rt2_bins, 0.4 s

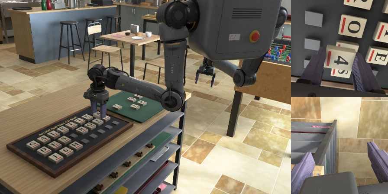R 509 -265 58, 7 0 -100, -67 -74 -5, 94. L 216 511 80, 0 0 -100, 81 58 0, 46. Base. Camera -928 718 688, 85 -33 -41, -34 -94 5

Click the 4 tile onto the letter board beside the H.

0 128 128 128 128 128 128 0 67 173 126 129 128 126 140 128 128 128
